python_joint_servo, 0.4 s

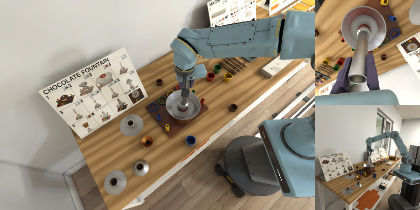R joints 8 32 -19 83 -11 79 31, 578 -187 1041, 0 1 -100, 99 13 0, 29. Torso joints 489. Camera 659 190 1555, 4 -50 -87, -100 4 -7
arm.servo_j([0.137, 0.554, -0.332, 1.457, -0.197, 1.377, 0.546])
arm.gripper.move(0.029)
torso.move(0.489)

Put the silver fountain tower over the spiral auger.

arm.servo_j([0.022, 0.595, -0.560, 1.461, -0.063, 1.395, 1.266])
arm.gripper.move(0.000)
